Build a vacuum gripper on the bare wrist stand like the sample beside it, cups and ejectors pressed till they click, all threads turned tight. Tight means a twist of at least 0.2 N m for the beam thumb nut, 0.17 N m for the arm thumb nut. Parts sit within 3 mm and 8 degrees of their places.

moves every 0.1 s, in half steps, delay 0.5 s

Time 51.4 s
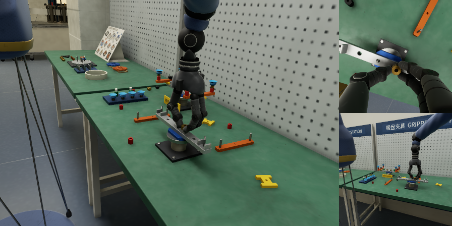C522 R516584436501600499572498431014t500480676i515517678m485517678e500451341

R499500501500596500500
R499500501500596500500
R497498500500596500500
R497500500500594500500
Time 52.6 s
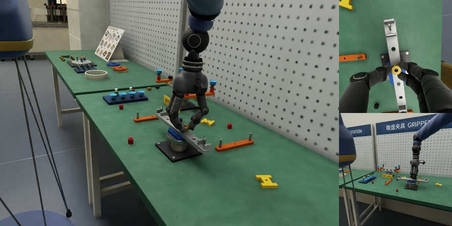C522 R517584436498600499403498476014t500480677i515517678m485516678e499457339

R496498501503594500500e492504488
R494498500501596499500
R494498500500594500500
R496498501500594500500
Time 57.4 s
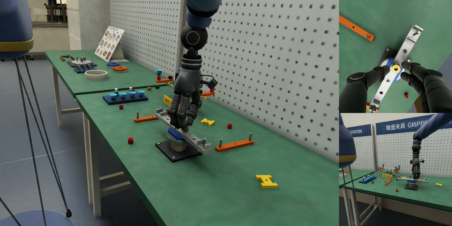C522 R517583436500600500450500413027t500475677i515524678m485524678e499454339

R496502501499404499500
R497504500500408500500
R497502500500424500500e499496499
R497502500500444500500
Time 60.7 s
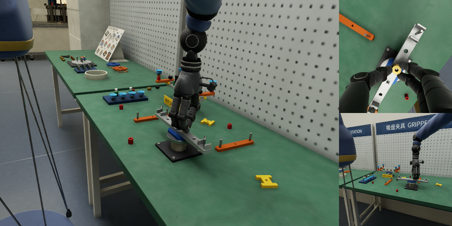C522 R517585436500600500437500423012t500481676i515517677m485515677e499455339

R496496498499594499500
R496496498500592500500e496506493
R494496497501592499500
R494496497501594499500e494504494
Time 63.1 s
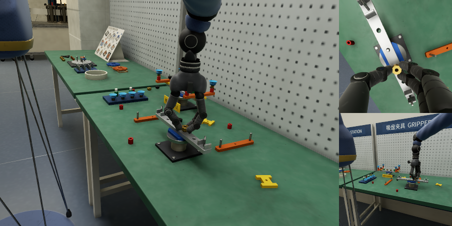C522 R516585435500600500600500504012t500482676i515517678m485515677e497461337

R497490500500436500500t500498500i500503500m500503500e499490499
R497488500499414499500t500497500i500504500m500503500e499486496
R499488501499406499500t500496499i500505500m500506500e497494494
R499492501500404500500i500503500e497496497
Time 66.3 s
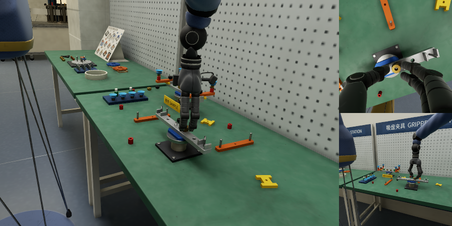C522 R517583436500600500519500402027t500474677i515524678m485524678e499453339

R497500500499468499500
hold
R496496501500498500500
hold
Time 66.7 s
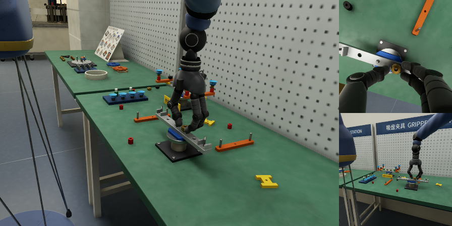C522 R516584435500600500578500437027t500474677i515524678m485524678e499452339

hold
Rt500504500i500496500m500497500
R496496501500502500500t500505500i500495500m500496500
Rt500505500
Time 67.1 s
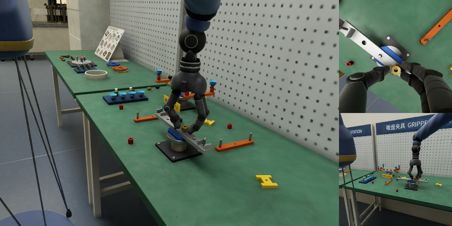C522 R516585435500600500592500461027t500474677i515524678m485524678e500453340

R497498500t500505500i500495500m500496500
R497498500500502500500t500505500i500495500m500496500
R497498500500504500500t500499500i500501500m500496500
R497498500500510500500i500501499m500499500
R497498500500520500500t500509497i500493498m500496499
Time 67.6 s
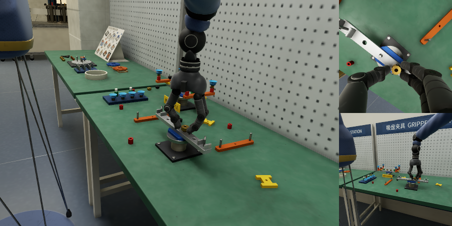C522 R516585435500600500592500461021t500477677i515521678m485522678e499453340

R497498503500538500500t500516494i500488496m500492497e500496500
R497496503500556500500t500513495i500490497m500493497
R499496501500574500500t500513495i500490497m500492497
R500496503500588500500t500515494i500488496m500491497
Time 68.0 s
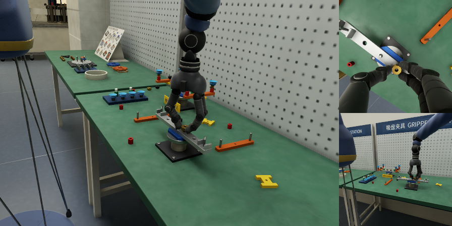C522 R516585435500600500592500460016t500480677i515519679m485518678e499453339

R499496501500592500500t500517493i500487495m500490496e497506497
R500496503501594499500t500519492i500485495m500489496
R500496503499594499500i500485494m500489495
R500496500500592500500
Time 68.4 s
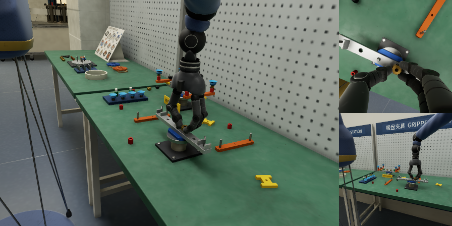C522 R516585435500600500577500436013t500481676i515518678m485517678e500452340

R500496500500592500500
R499496499500594500500
R499496499500596500500e500498497
R499496499501598499500
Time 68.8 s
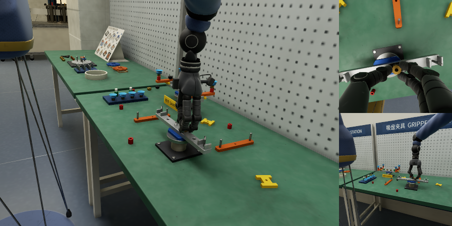C522 R516585436500600500519500402012t500482676i515518678m485516677e499454339

R499496499499596499500
R497496497500596500500e499504499
R497496497500596500500
R497496497500598500500
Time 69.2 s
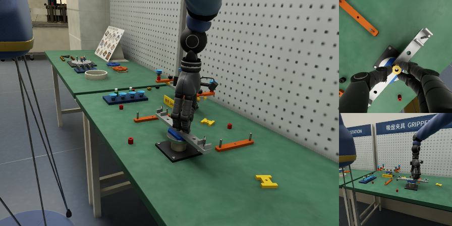C522 R517585436499600500451500413012t500482676i515517678m485515677e499457339

R497496497500598500500e496506493
R494496497500594500500
R494496497500592500500
R494496497500594500500e496504493
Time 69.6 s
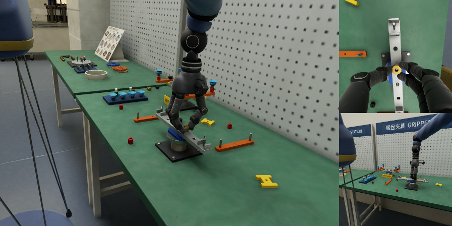C522 R517585436500600500405500468012t500482676i515517678m485515677e499456339

R493496498500594500500
R493496498500592500500
R493496498500592500500e496504493
R494496500500594500500
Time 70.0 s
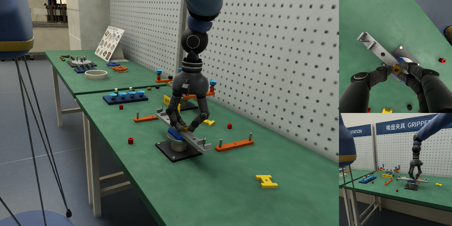C522 R517585435500600500408500539012t500482676i515517678m485515677e498458338

R493496501500594500500
R493496501500592500500e497506497
R493496501500592500500
R494496503501592499500e497500497
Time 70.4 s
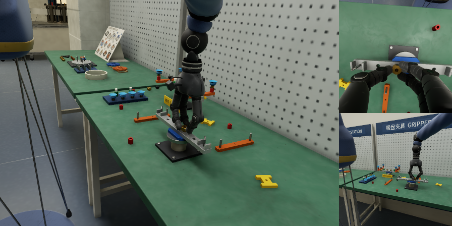C522 R517585435500600500456500590012t500482676i515517678m485516677e498459337

R494496503501592499500
R494496503500592500500
R496496504500594500500
R496496504500588500500e499506499
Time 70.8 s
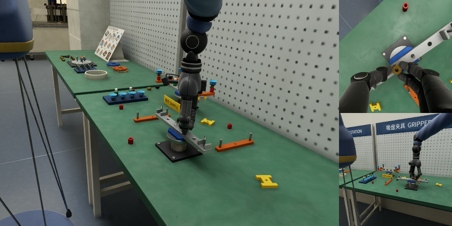C522 R517585434500600500525500597012t500482676i515518678m485516677e497460337

R497496503500572500500
R497496503500552500500
R497496503501526499500
hold
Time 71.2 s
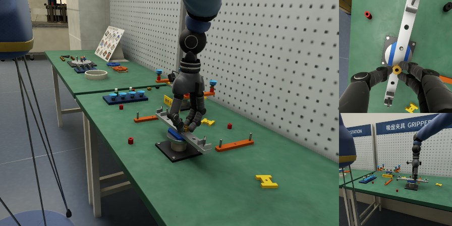C522 R516585435500600500582500558012t500482676i515518678m485516677e497461336

hold
R499496501499496499500t500512495i500490497m500493498
R499496501499492499500t500502500i500498500m500499500
R499494501500478500500t500499500i500501500m500501500e499494499
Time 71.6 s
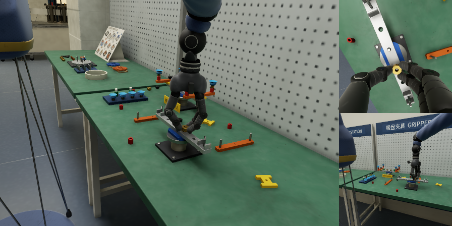C522 R516585435499600500600501506012t500482676i515518678m485516677e497462337

R499492501500460500500t500498500i500502500m500502500
R499490501500436500500t500497499i500503499m500503499
R497490500499414501500t500496499i500504500m500505500
R499490499497406500500t500496499m500506500e500492497
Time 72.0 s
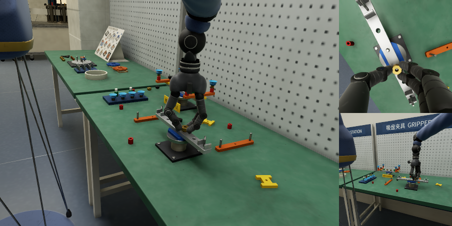C522 R516585435500600500600500504012t500482676i515518678m485516677e497462336

R499492499500404500500t500497500m500504501e500490503
R499492501500404500500e499490499
R499496501500404500500
R499496501500404500500
